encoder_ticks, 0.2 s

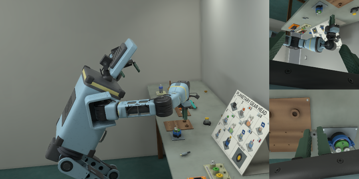R joints 126 28 -88 82 -88 93 53, 590 -150 892, 1 1 -100, 2 -100 -1, 13. L joints 117 58 -25 136 119 -81 13, 325 152 1154, 29 -73 -62, 95 29 11, 110. Torso joints 326. Base. Camera -54 -1865 1645, 18 94 -29, 97 -21 -8
3482,2370,1042,2986,1050,3104,2652,13,3383,2709,1758,3598,3398,1123,2192,110,326,0,0,2048

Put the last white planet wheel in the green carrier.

3486,2463,1049,3106,1062,3115,2743,0,3384,2709,1758,3597,3398,1122,2192,110,326,0,0,2048
